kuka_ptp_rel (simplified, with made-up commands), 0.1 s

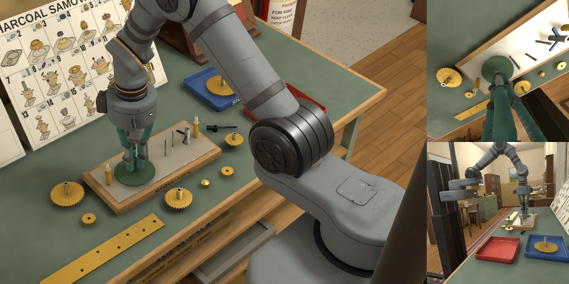R joints -4 0 47 104 -8 32 -13, 594 33 63, 0 0 -100, 13 -99 0, 11. Torso joints 782. Base. Camera -181 618 1017, 50 -54 -67, -70 -71 5

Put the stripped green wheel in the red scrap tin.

PTP_REL {A1 0.02, A2 -0.02, A3 -0.36, A4 0.12, A5 -0.07, A6 0.28, A7 -0.06}
GRIP(8.3)
